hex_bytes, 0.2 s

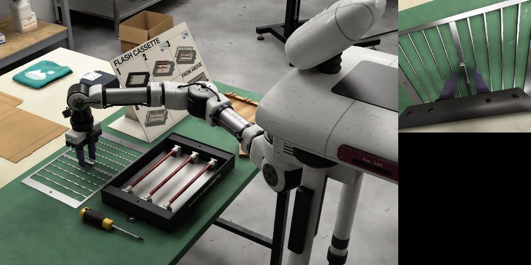R -349 995 1382, 0 100 0, 54 0 84, 36. Base. Camera 1020, 0 54 84, 100 0 0

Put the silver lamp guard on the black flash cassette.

804800854800800800AD1800800800
